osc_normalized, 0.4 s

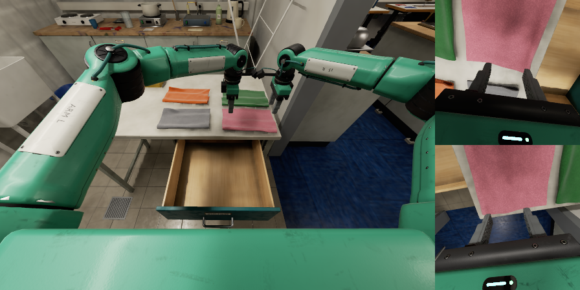R 690 -260 966, 1 0 -100, 100 0 1, 56. L 698 -62 962, 0 0 -100, -100 1 0, 56. Base. Head 0 52. Camera 136 -2 1385, 62 0 -79, 0 -100 0

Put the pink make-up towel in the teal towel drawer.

[-0.017, 0.000, -0.008, 0.001, 0.001, -0.007, -0.01, -0.011, 0.004, -0.004, 0.002, 0.001, -0.007, -0.02, 0.077, 0.000, 0.000, 0.000, 0.000]
